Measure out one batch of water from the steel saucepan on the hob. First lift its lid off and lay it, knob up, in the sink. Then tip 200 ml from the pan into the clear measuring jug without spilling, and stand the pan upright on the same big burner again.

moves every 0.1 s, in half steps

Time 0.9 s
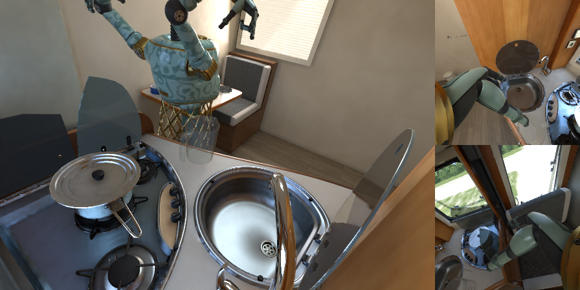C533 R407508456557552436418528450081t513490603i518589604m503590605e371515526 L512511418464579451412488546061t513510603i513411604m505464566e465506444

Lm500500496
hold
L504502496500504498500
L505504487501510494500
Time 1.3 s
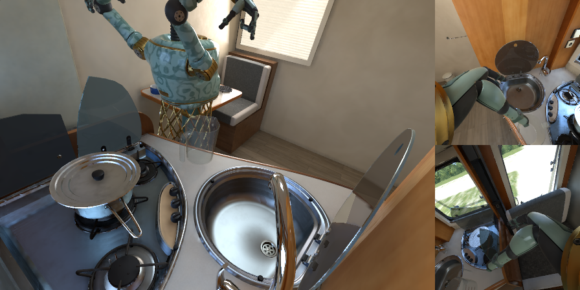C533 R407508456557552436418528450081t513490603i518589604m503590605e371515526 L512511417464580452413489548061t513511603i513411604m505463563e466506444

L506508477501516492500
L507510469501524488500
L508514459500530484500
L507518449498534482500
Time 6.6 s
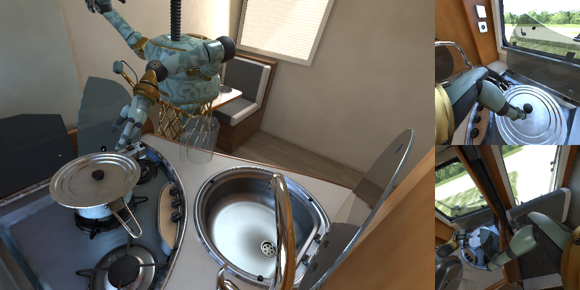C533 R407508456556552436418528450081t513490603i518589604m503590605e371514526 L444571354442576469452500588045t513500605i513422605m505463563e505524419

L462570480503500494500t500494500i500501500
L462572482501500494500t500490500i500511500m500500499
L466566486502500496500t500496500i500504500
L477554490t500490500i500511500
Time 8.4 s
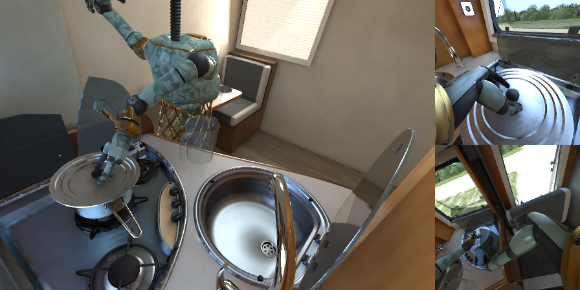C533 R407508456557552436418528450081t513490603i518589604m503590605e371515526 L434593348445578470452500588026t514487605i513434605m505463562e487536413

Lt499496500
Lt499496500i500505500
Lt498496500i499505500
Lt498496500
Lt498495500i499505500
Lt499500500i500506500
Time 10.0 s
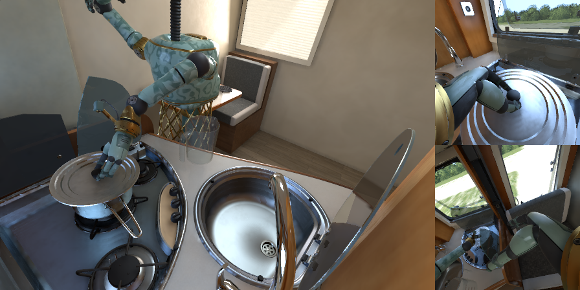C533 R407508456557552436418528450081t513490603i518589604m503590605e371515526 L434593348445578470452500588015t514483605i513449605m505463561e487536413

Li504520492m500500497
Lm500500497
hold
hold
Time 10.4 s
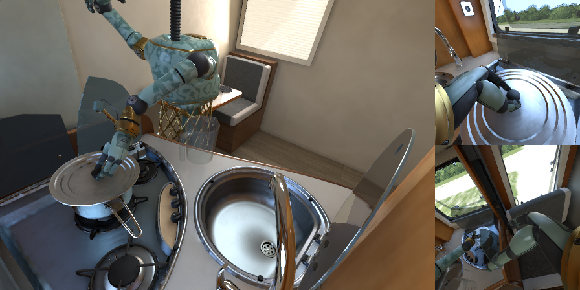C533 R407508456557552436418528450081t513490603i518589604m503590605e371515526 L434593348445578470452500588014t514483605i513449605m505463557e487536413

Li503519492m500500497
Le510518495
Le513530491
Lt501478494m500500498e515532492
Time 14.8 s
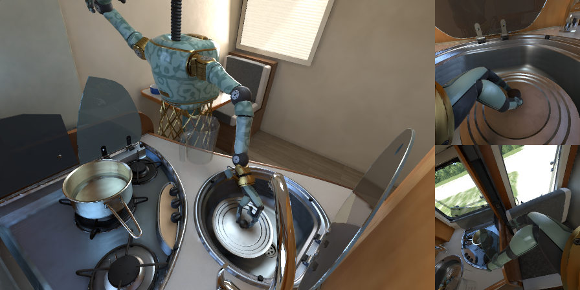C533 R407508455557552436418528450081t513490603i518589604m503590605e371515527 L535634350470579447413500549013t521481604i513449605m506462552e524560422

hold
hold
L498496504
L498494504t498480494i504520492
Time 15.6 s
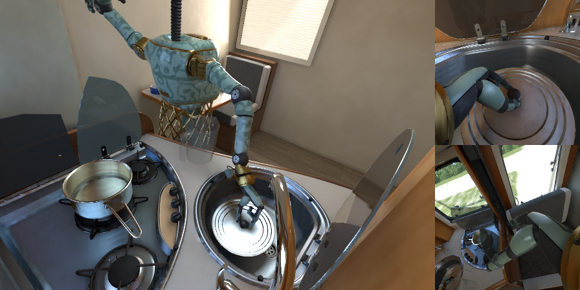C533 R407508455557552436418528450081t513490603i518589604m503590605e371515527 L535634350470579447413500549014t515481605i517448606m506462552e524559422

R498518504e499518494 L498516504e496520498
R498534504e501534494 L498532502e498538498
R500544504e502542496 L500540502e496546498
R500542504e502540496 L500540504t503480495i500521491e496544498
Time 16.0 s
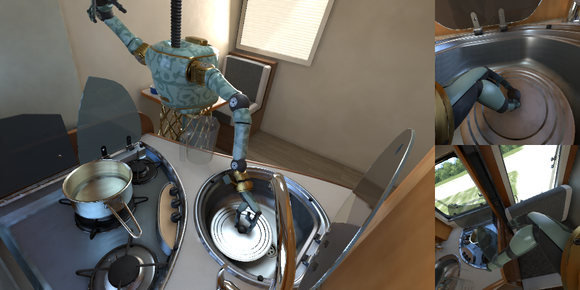C533 R407516455557552436418528450081t513490603i518589604m503590605e371521527 L535642350470579447413500549014t515481605i517448606m506462552e524566421

R498534504e501536494 L500532504e500536500
R498518504e501520494 L500516504e500522500
L498502504t503479494i504519492
hold
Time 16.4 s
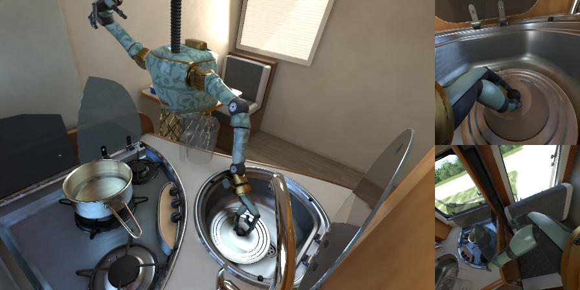C533 R407520456557552436418528450081t513490603i518589604m503590605e371526526 L535645351470579446413501549014t517482605i518449606m506462552e524571422

hold
Lt499478494i497521490
Lt498480495
Lt499491498i496510496
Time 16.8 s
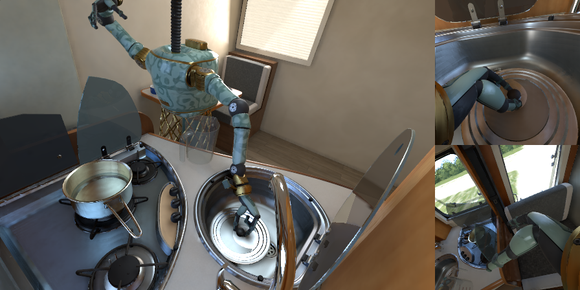C533 R407520455557552436418528450081t513490603i518589604m503590605e371526526 L535645350470579447413500549014t516483605i514449605m506462552e524571422

Lt503501500i507501500
Lt504502500i508498501
Lt502503500i506497500
Lt501503500i503496500
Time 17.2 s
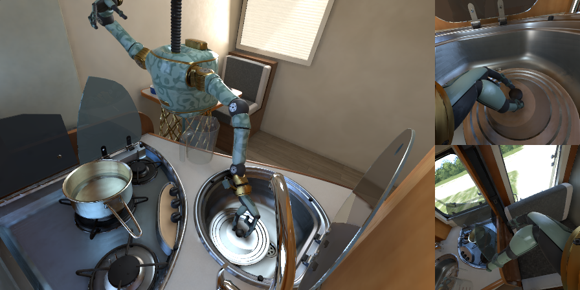C533 R407520455557552436418528450081t513490603i518589604m503590605e371526526 L535646350470579447413500549019t519486605i522446606m506462552e524571422

Lt498508500i501487500m500501503
Lt496511499i497481500m500501505
Lt495506500i494485500
Lt496502499i492492499m500500505
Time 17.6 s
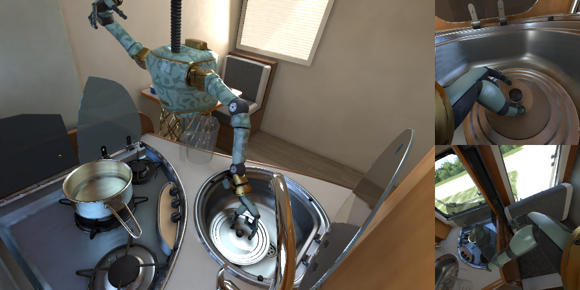C533 R407520455557552436418528450081t513490603i518589604m503590605e371526526 L535645350470579447413500549036t516494605i519429606m506463557e524571422

Lt497499500m500500505
Lt497499500i496499500m500500505
Lt497500500i497499500
Li498500500
Lt497500500
hold
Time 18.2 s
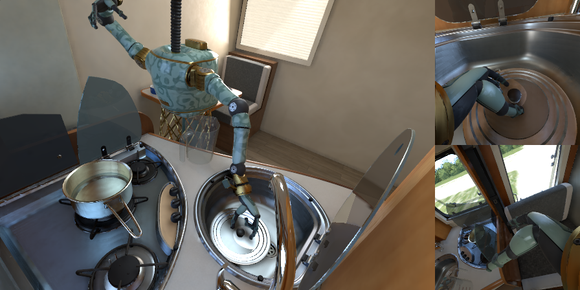C533 R407520455557552436418528450081t513490603i518589604m503590605e371526526 L535645351470579447413500549035t514494605i513428605m506463562e524571422

Lt497500500
R500496504 L500496502
R500486504e500486498 L498486502e496488496
R500474504e500472498 L498472502e496474496
R498462504e500462498 L498458504t501500500e498462498
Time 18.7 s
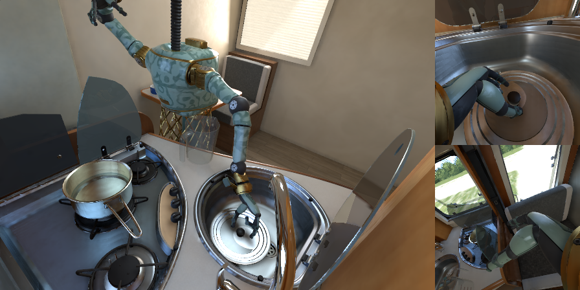C533 R407516455557552436418528450081t513490603i518589604m503590605e371523526 L535642350470579447413500549035t511494604i513428605m506463562e524568422

R499452506e504454496 L501448506e502454502
R499448506e504452496 L500444504e502452500
R498454504e502456496 L498452504t501500500e498456498
R498462502e500460496 L498458504e496462496
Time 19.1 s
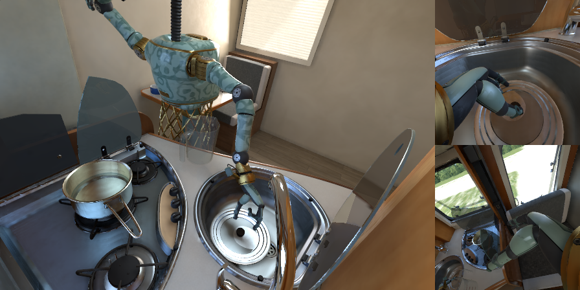C533 R407506456556552436418528450081t513490603i518589604m503590605e372513526 L535631351470579447413500549035t512494605i513428605m506463562e525557422

R498462502e500460496 L498458502e496462496
R498460504e500458498 L498458502e496462498
R500460504e500458498 L500458504e496462498
R500458504e502458496 L500456504e498460498
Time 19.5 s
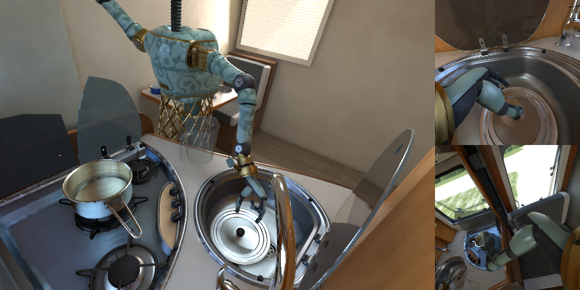C533 R407497455557552436418528450081t513490603i518589604m503590605e371504526 L535623350470579447413500549035t512494605i513428605m506463562e525548422

R500460504e502460496 L498456504e498462498
R498464504e500462496 L498460504e496464496
R498464504e500462496 L500460504e494464497
R498464504e500462498 L498462502e494466497
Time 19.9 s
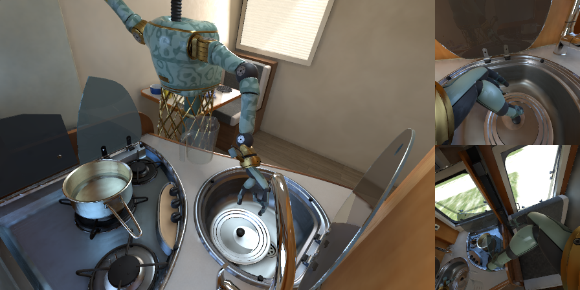C533 R407488455556552436418528450081t513490603i518589604m503590605e372496526 L535614350470579447413500549035t512494605i513428605m506463562e525539422

R500466504e500462498 L498464502e494468497
R500474504e496466498 L498470504e491472495
R498486504e496478498 L501482506e491484495
hold
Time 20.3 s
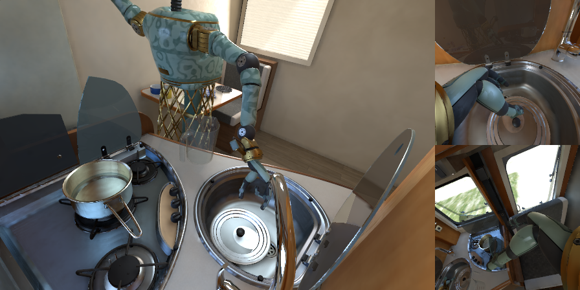C533 R407483455557552436418528450081t513490603i518589604m503590605e371489527 L535608350470579447413500549035t513494605i513428605m506463562e524533422

hold
R500498504 L498498502
hold
hold
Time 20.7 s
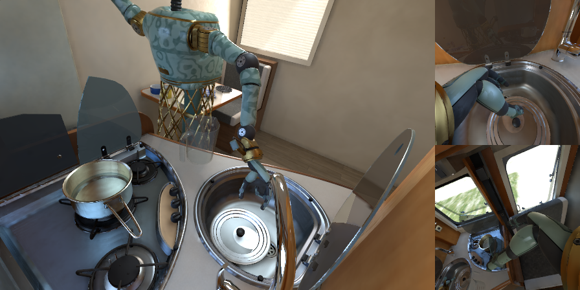C533 R407482455557552436418528450081t513490603i518589604m503590605e371489527 L535608350470579447413500549035t513494605i513428605m506463562e524533422

Li500499500
Lt500504501i501495501m499500510
Lt500510500i503489500m498492526
R498500504 Lt500514499i504488500m498467540
Lt500513498i504488498m499449533
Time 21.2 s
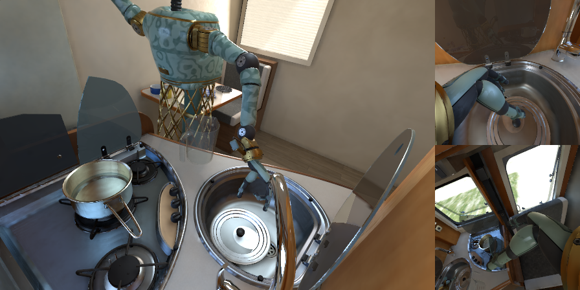C533 R407482455557552436418528450081t513490603i518589604m503590605e371489527 L535608350470579447413500549052t512502605i515418606m504457588e524533422

Lm500461518
Lm500476502
Lm500489499
hold
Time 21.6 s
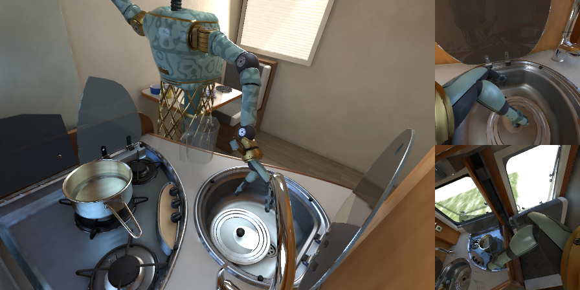C533 R407482455557552436418528450081t513490603i518589604m503590605e371489527 L535608350470579447413500549081t512510603i518414605m503416605e524533422

hold
L488482503498504496500t500490501i500504500m500508500
L474464501497510492500t500484501i500510500m500512500
L460446500495516489500t500485501i500509500m500512500
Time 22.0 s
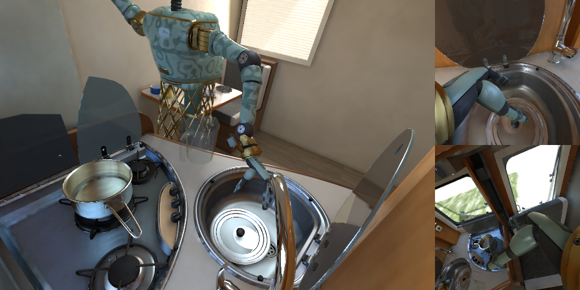C533 R407482455557552436418528450081t513490603i518589604m503590605e371489527 L533605350471579447415503552072t513502604i517419607m503418605e526531422

L448432500494522485500t500488500m500512500
L440422501492526483500t500488500i500507499m500512500
L437420499492526483500t500494500i500509500m500512500
L434424499492528481500t500495500i500510500m500505500
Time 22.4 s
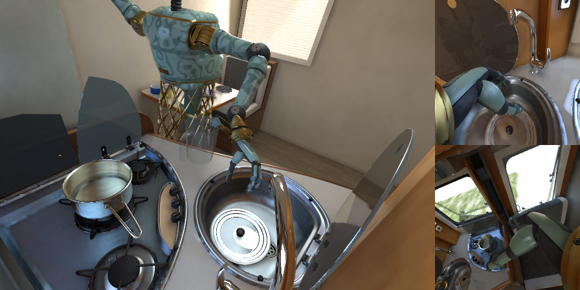C533 R407482455557552436418528450081t513490603i518589604m503590605e371489527 L520589349471581448426516566045t512488605i517429606m503432605e533527429

L428432502492530481500t500496500i500504500m500505500
L426448506492530481500i500505500
L425462510490528481500t500497500
L421476513490528481500t500499500e477462470
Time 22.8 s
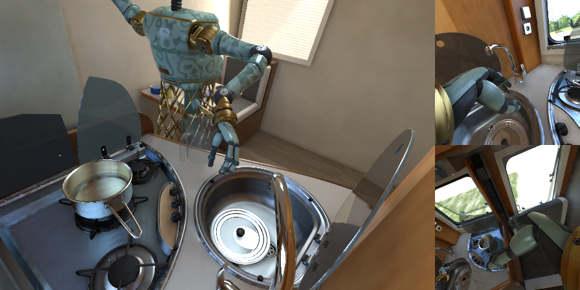C533 R407482455556552436418528450081t513490603i518589604m503590605e371489526 L504578350473582449446530578036t512485605i517436606m503437605e535527430

L419488515492528481500e466462463
L417492517492528481500e462470464
L416494519492528481500e456472465
L418494519492528481500
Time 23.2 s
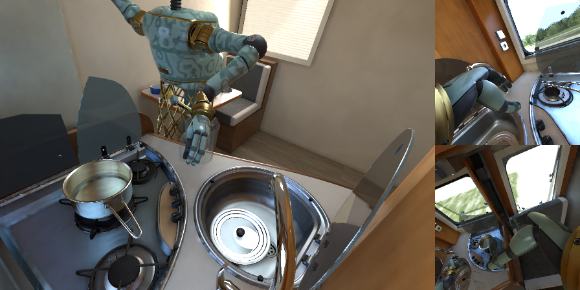C533 R407482455556552436418528450081t513490603i518589604m503590605e371489527 L486576353475583449469542585035t513485605i517437606m503437605e526520423

L419494517494528481500
L417494517494528481500
L417496517492530481500
L417496517492530483500
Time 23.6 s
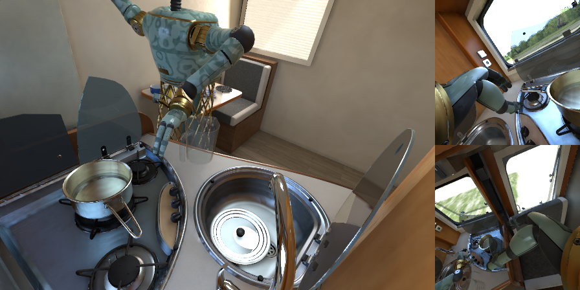C533 R407482455556552436418528450081t513490603i518589604m503590605e371489527 L468576356477583450494550586035t513485605i517437606m503437605e515515417

L418498519492528483500
L420510523492526481500
L424526524494524483500
L433540527495522487500
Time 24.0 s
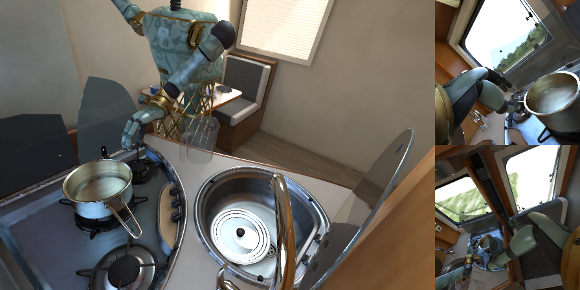C533 R407482455556552436418528450081t513490603i518589604m503590605e371488526 L450578360479584450519554582035t513485605i517437606m503437605e501515412

L445546528495518489500
L460540524497514490500
L476530517497508494500
L489514509498504498500
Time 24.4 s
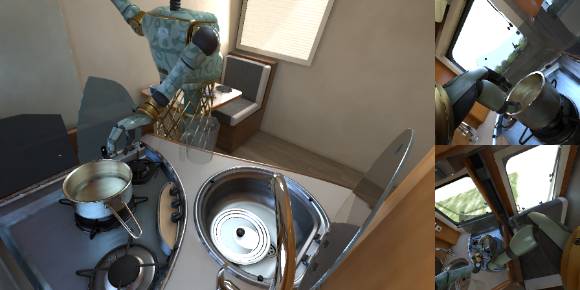C533 R406482455557552436418528450081t513490603i518589604m503590605e371488527 L440587365480584449531555578035t513485605i517437606m503437605e490520411

L499502506500502500500
hold
L502500502
hold
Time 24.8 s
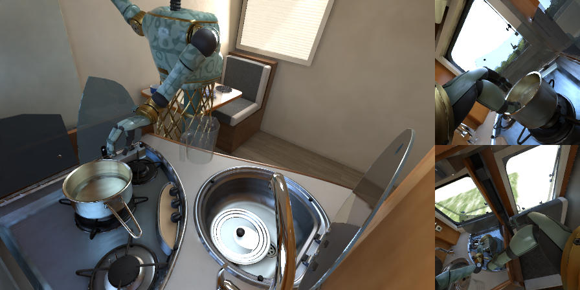C533 R407482456557552436418528450081t513490603i518589604m503590605e371488527 L440588365479584450532555578035t513485605i517437606m503437605e490521411

L500502502
L502512502
L502526502
L502538502
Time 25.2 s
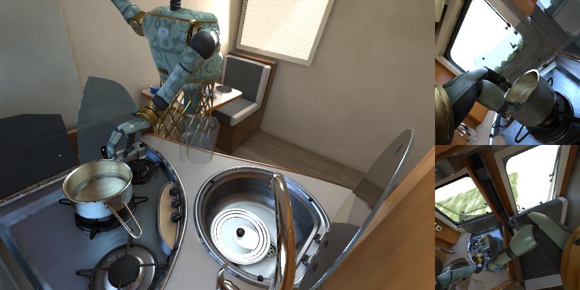C533 R407482455557552436418528450081t513490603i518589604m503590605e371489527 L440591365479584450532554578035t513485605i517437606m503437605e489523411

L502544502e490542501
L502544502
L502540502
L500538504
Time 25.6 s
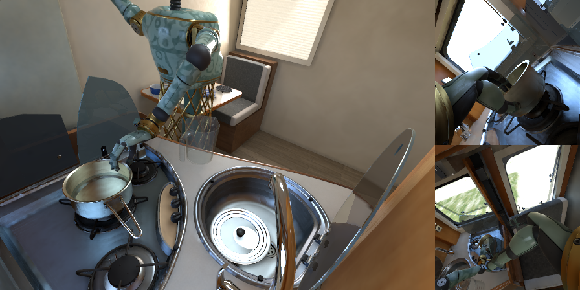C533 R407482455556552436418528450081t513490603i518589604m503590605e371488527 L440601365479584450532555578035t513485605i517437606m503437605e487531411

L500536504
L502532504
L502524502
L500512502
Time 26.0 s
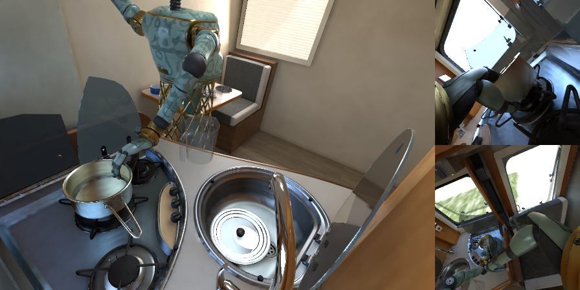C533 R407482456557552436418528450081t513490603i518589604m503590605e371488527 L440607365479584450532555578035t513485605i517437606m503437605e484537412

hold
L502502504
Li501501499
Lt500496500m500504500
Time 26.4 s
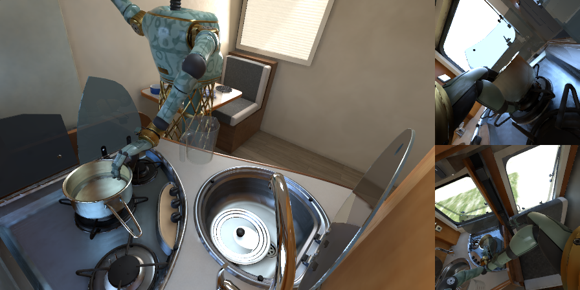C533 R407482456557552436418528450081t513490603i518589604m503590605e371488527 L440608365479584450532555578036t513484605i518436605m503437605e484538412

Lt500495500i500501500m500505500
Lt500495500i500499500m500505500
Lt500495500m500505500
Lt500496500m500505500
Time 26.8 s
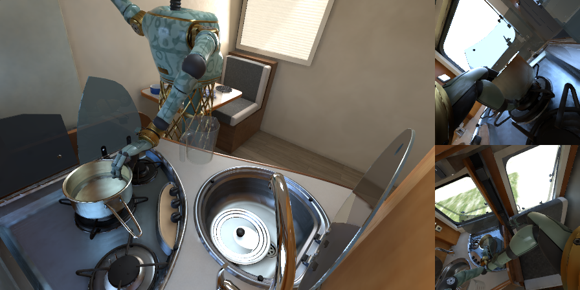C533 R407482456557552436418528450081t513490603i518589604m503590605e371488527 L440608365479584450532554578028t513479605i518434605m503443605e484538412

Lt500495500m500505500
Lt500496500i500500501m500505500
Lt500496500m500500499
Lt500496500m500499500
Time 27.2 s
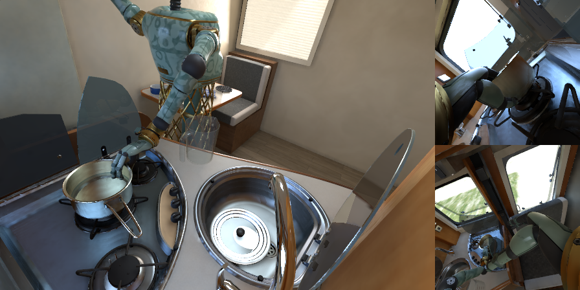C533 R407482455557552436418528450081t513490603i518589604m503590605e371488527 L440608365479584450532554578022t513474605i518433606m503447605e484538412

Lt500496500i500501500
Lt500495500
Lt500495500
Lt500495500
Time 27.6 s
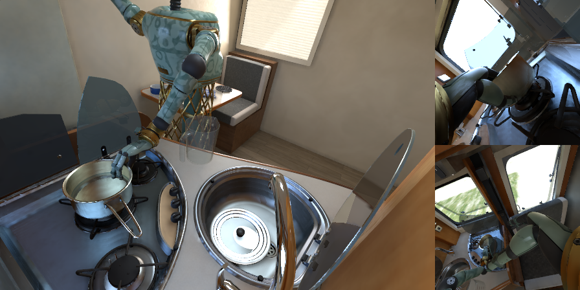C533 R407482456557552436418528450081t513490603i518589604m503590605e371488527 L440608365479584450532554578018t513470605i518433606m503445605e484538412

Lt501491497i500508499m500504499
Lt502479491i499516497m500509497
Lt504471485i499522495m500512496
Lt503476488i500516496m500508497
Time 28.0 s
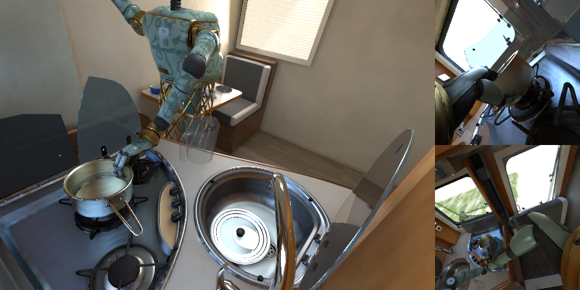C533 R407482456557552436418528450081t513490603i518589604m503590605e371488527 L440609365479584450532554578004t512465603i517446603m503451604e484537412

hold
Lt503477489m501507497
Lt504477488i500506499
Lt504475487i499507498m501508496
